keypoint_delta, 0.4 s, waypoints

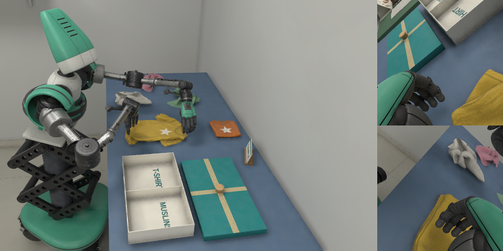R -247 923 1443, 0 100 0, -19 0 98, 47, tips 15 16 124, 21 78 125, 4 77 125, -12 78 121, -28 80 109. L 37 919 1474, -1 100 0, -19 0 98, 47, tips 15 -16 124, 21 -78 125, 4 -78 125, -13 -78 122, -27 -80 110. Base. Camera 990, 4 52 85, 100 -7 0

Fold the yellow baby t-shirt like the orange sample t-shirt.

R505551500502499496500499505t500499500i500500500m500500500r500500500l500500500 L499557498501499499501499499t500500500i500500500m500500500r500500500l500500500 B500500500
